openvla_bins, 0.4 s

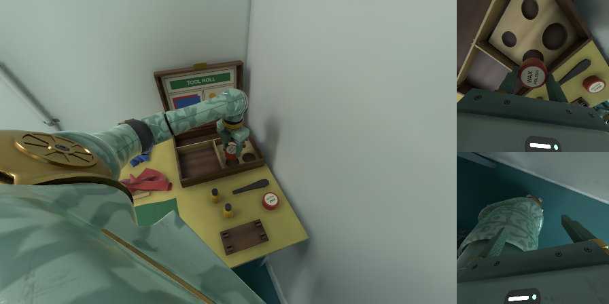R 228 598 515, 0 66 75, 75 50 -44, 110. L 14 -7 689, -1 67 74, 73 51 -46, 54. Base. Head 41 49. Camera 1388, 0 -66 -75

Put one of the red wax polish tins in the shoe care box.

128 128 128 128 128 128 255 130 142 148 129 128 129 111 128 128 128 128 128
